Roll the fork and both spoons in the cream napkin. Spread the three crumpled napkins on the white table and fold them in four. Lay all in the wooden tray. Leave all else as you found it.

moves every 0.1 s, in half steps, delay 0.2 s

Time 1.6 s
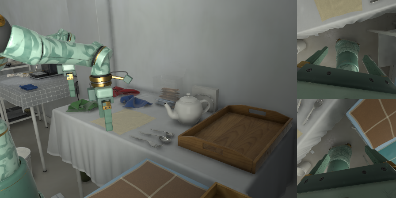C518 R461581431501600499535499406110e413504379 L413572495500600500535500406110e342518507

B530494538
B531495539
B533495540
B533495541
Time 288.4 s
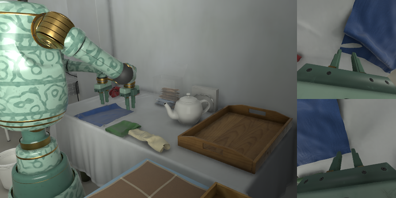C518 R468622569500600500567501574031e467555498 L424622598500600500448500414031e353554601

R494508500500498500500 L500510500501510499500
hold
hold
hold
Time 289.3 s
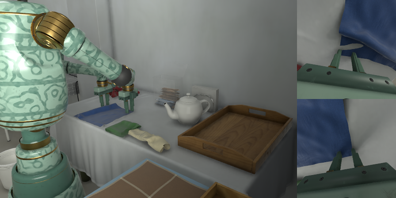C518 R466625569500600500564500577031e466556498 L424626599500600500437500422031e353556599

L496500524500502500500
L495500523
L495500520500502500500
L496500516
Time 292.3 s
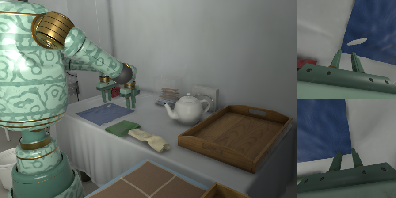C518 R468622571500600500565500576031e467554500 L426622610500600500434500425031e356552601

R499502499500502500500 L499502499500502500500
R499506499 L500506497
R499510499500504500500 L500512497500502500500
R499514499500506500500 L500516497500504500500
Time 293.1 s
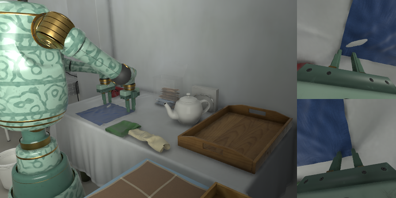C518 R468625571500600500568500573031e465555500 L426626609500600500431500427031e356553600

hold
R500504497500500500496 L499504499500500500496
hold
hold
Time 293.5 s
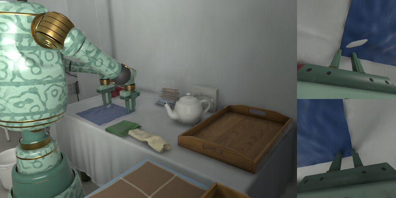C518 R468625571500600500569500572031e465555500 L426626609500600500431500428029e357553600

hold
R499504499500500500495 L499504499501500499495
hold
hold
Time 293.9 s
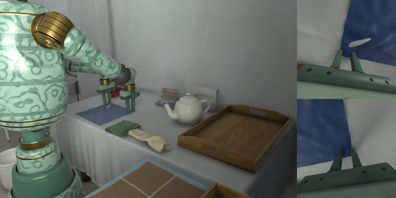C518 R468625571500600500569500572022e465555500 L426626609500600500431500428022e357554600

hold
R500504497499500501495 L499504499500500500496
hold
R499504499500500500500
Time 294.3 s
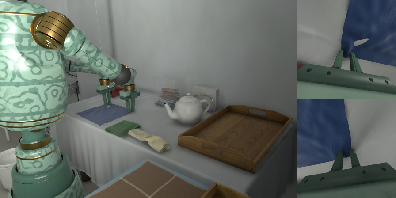C518 R468625570500600500569500572017e465555500 L426626608500600500431500428018e356554600

hold
hold
R498504496500500500496 L499504499500498500496
hold
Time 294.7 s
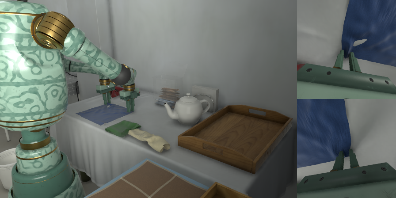C518 R468625570500600500569500572017e465555500 L426626608500600500430500428017e356554600

L499504499500500500500
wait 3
R500504497499500501496 L497504497500500500496
R498504496
hold
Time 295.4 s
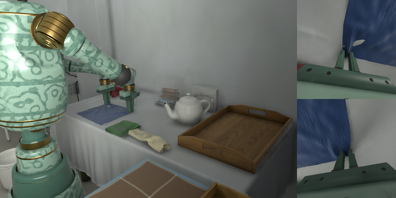C518 R468625570500600500569500572013e465556500 L426626608500600500431500428013e356554600

hold
R499504499500500500497 L497504500500500500497
hold
R498504496500500500505 L497504500500500500505
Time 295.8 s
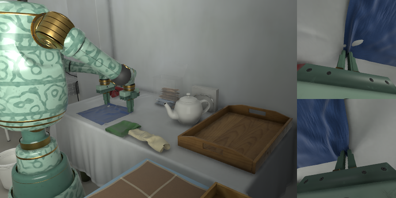C518 R467625570500600500569500572009e465556499 L426626608500600500431500428009e356554600

R498504496500500500495 L497504500500500500495
hold
hold
hold
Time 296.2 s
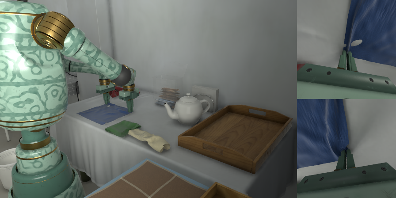C518 R467625570500600501569500572003e466556499 L426626608500600500431500428002e356554600

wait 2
R498494496 L496492496
R496480493 L494480494
R491464492 L493464493
R488456489 L490456490
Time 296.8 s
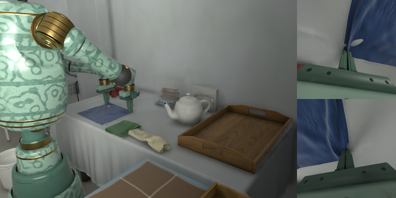C518 R467625570500600500569500572002e466556499 L425626608500600500431500428002e355554600

R485454483 L484454485501500499500
R481456479501500499500 L481456479501500499500
R477460475504500496500 L475460476504500498500
R474464472506500494500 L474464472504500496500
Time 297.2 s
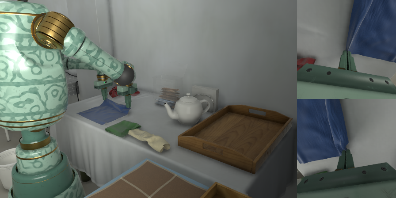C518 R465616567500600501569499572002e470555495 L423617606501600501431501428002e351551604

R471470470506500494500 L472470471506500494500
R471476470504500496500 L471476470506500494500
R472482468504500496500 L471482467506500494500
R472486465506500494500 L471486467504500496500
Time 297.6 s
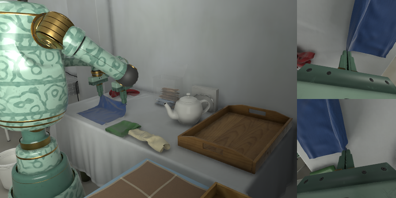C518 R460608562504600505569493572002e474554489 L418609600505600505431507428002e344550607

R471490467506500494500 L471490467506500497500
R471494467504500496500 L471494467506500497500
R470500465504500496500 L471500467506500494500e473512494
R468504467504500496500 L470506465506500494500e472516492
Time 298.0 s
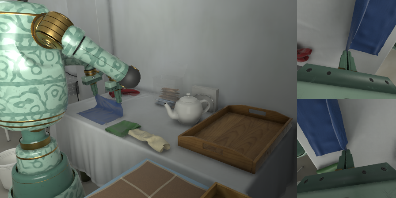C518 R453605555508599510569487571002e476555483 L412606593509599509431512428002e337549608

R468512467504500496500 L468512467506500494500e473516491
R471518467506500494500 L470518468504500496500
R471520470 L471522470504500498500
R472522471503500497500 L472524471504500498500
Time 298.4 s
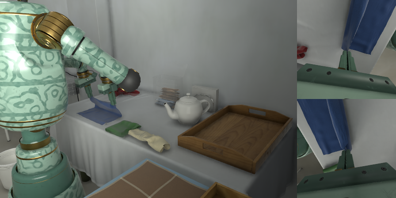C518 R447606548512598513568483571002e476558478 L405607586513598513432518429002e331552607

R477528475 L477528475
R480532478 L480532478
R483536478 L483536481
R485536481 L484538482
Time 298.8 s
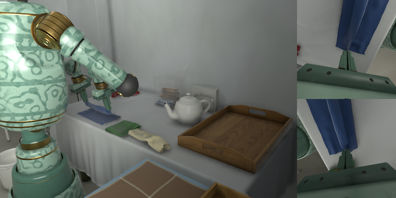C518 R441611542514598515568479570002e474561474 L400612580514598515432521429002e327555604

R488530486 L487532485
R490522490 L493522490
R496512496 L497510494
L499502499
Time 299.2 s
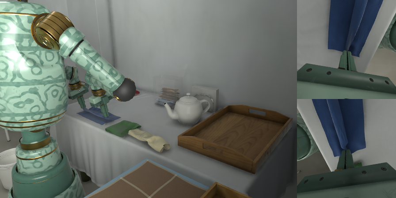C518 R438619538514598515568480571002e471564470 L396620576514598515432521429002e325559601

hold
hold
R500502500497500503510 L499502499497500503510
R500504500493500504508 L500506500492500506508
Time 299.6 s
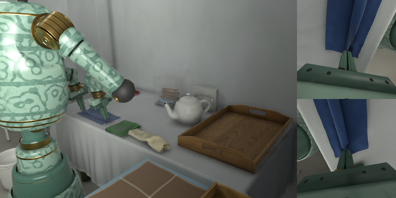C518 R437620537514598515568480571002e471565470 L396621576514598515432521429002e324559600

R500506500489500509500 L500508500489500509500
R500508500489500512512 L500506500489500512513
R500506500490500510500 L501504501490500510500
R501502501492500509521 L503502500490500507526
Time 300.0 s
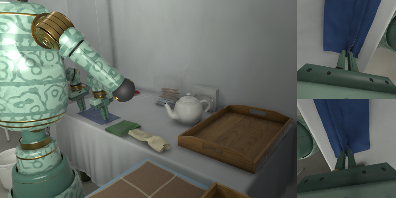C518 R438622537509599509569487571009e471565471 L396623576509599509431513428010e325559601

R503500503492500509500 L503502503490500507500
R503502503492500509513 L503502503492500509512
R503502503494500506500 L503502503494500506500
R501502501496500504500 L501502501497500503500
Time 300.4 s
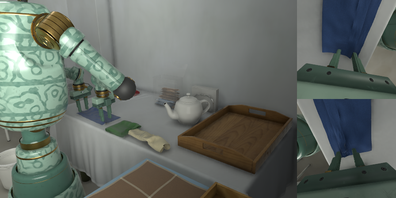C518 R438622538502600503569496572048e471564473 L396623576503600502431504428047e328558602

R497502497 L497502497499500501500
R493502493 L493502493
R488504486 L487504488
R485504483500500500497 L484504485500500500497
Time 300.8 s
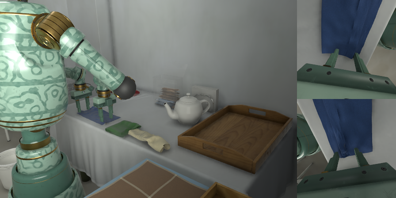C518 R438623538499600500569500572048e471563474 L396624576500600500431500428048e329558602

R480502481 L483502481
R478500479 L480500478
R477500475 L475500474
R474500472 L473500474
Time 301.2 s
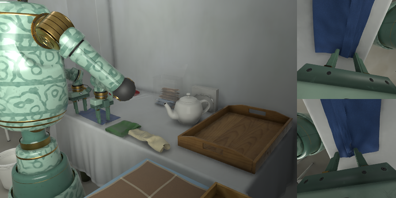C518 R434624534499600500569500572045e471564472 L393625573500600500431500428045e327559601

R474500472 L473502474
R475500474499500499497 L477502475500500500497
R481500479 L483500481
R487500488 L488500486
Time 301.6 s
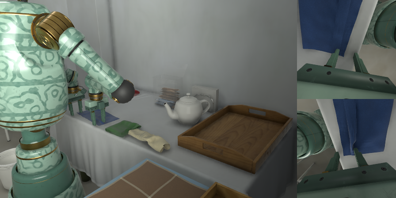C518 R429624528500600500569500572045e470565469 L387625567500600500431500428045e324559600

R494500494 L493500493
hold
hold
hold
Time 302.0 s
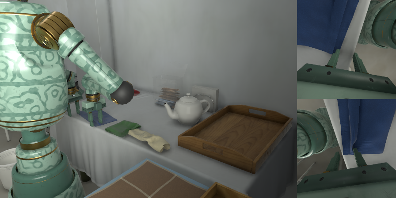C518 R427624526500600500569500572042e469566468 L385625565501600500431501428042e322560600

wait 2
R503492500500502500495 L501492501500502500496
R503486500500504500492 L504484501500504500492
R504482501500506500500 L507482504500506500500
R506482506500508500491 L510484507500508500492
R512490511500510500500 L519490518499510501500
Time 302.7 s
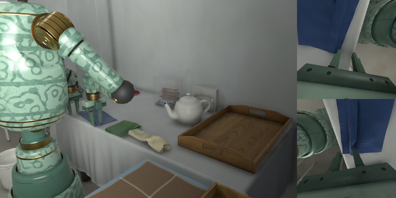C518 R427622526500600500571500571034e470566469 L386623565501600500430500429034e323559600

R514498514499510501493 L530498526499510501492
R520502517497508503500 L539502535499510501500
R523504519499508501492 L545502540499510501492
R519504518499508501500 L538502536499506501500
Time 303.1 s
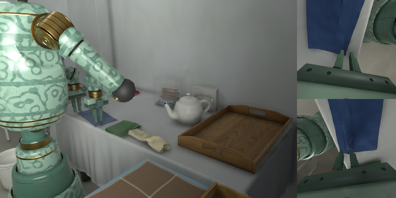C518 R430620529499600499575501566018e471565470 L391622570500600499425499434018e326558602

R513502512499506501500 L529500525499504501500
R507500507 L514500514
hold
hold
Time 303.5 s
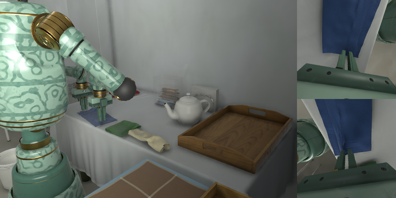C518 R434621532498600498579503562010e471564471 L398622576498600498422497438009e332557603

hold
hold
R501502499 L499502499
R501508499 L499508499
R500512500 L499512499
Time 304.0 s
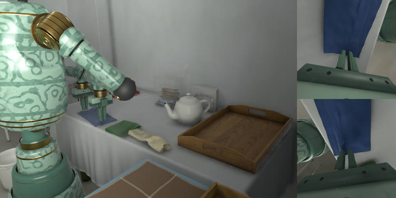C518 R434621532498600498579503562010e472564472 L398622577498600498422497438009e332557603

R501514501 L499514499
R501514501 L497514500
R503510500 L497510500
R500504500 L499504499
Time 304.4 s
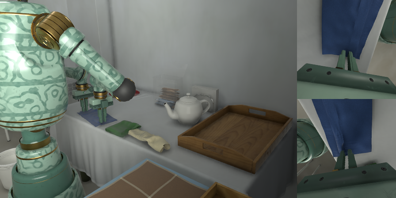C518 R434624532498600498578503562010e471564471 L398625576498600498422497438009e332558602

R500502500500500500508 L499504499500500500509
R499500499 L497504497
R496500496500500500514 L494504497500500500512
R494502494 L491504495
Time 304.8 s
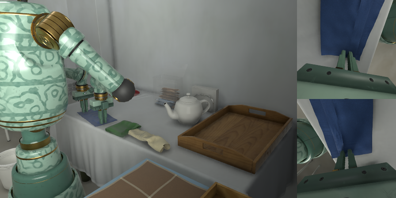C518 R434625532498600498578503562012e470565471 L398626576498600498422498438014e332558602

R490500493500500500508 L490504493500500500508
R489500492 L489504492
R491502492500500500506 L489504492499500501507
R491502492 L487504490
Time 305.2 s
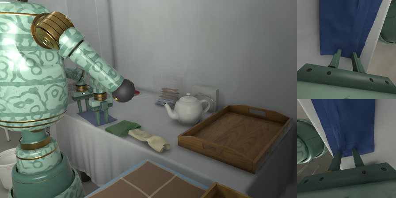C518 R433625531498600498578502562034e470565471 L397626575499600498422498438033e331558602

R493500493499500501506 L489504492500500500506
R490500493 L489504492
R491502495500500500507 L490504493499500501507
R493502493 L490504493
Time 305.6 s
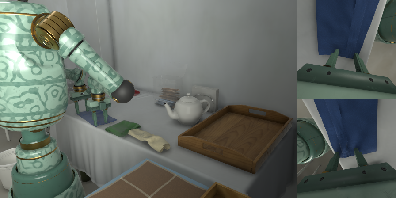C518 R432625530498600498579502562046e470565470 L395626574499600499422498438047e329558602

R494502494500500500506 L491504495499500501506
R494502494 L491504495
hold
hold
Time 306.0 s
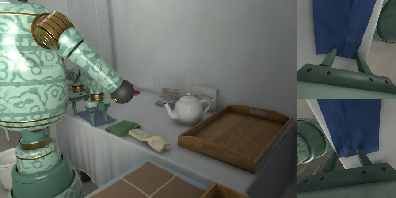C518 R430625529499600499579502562060e469566469 L394626573499600499422499438060e328558601

hold
R500496500500500500500
R502492504503500497500
R493492516
R481496526
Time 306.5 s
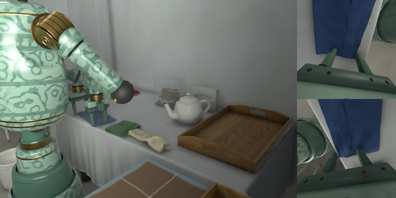C518 R430625529499600499578502562060e469566469 L393626573499600499422499438060e328558601

R472498535e477512533
R470500535
R474500527
R481502520
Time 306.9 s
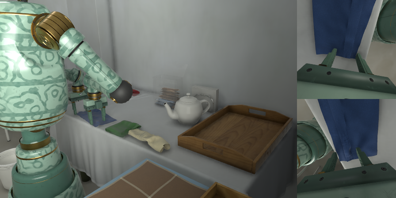C518 R427624534500600500578500562060e467567474 L393626573499600499422499438060e328558601

R488502513
R489502509
hold
hold
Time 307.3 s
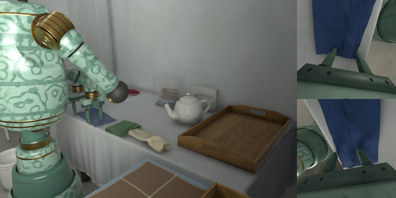C518 R422624538500600500579500562060e463568480 L393626573499600499422499438060e328558601

hold
R510500487
R518500476
R522500468
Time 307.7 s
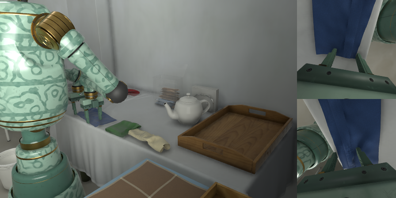C518 R422625539500600500579500562060e462569480 L393626573499600499422499438060e328558601

R519498468
R507498476
R497500483
R493500487
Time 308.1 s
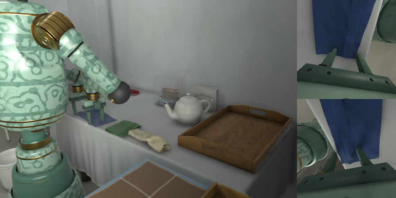C518 R426625533500600500579500562060e466568474 L393626573499600499422499438060e328558601

R490500487
R490498490
R491496492
R490496493
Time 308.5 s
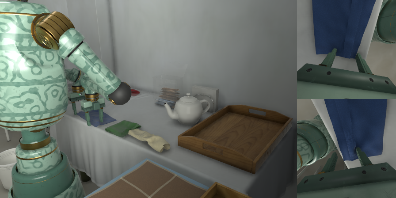C518 R424624530500600500579500562060e466568472 L393626573499600499422499438060e328558601

R490496493
R489496492
R487496490
R489498492
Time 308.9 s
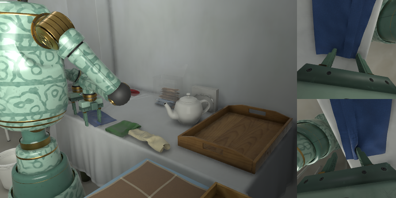C518 R422624528500600500579500562060e466568471 L393626573499600499422499438060e328558601

R490498493
hold
hold
hold
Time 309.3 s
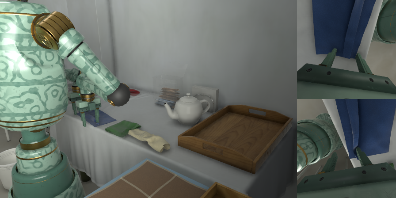C518 R420623527500600500579500562060e465569471 L393626573499600499422499438060e328558601

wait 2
R497498497500500500495
R496498496500500500490
R493500493
R491500492500500500495
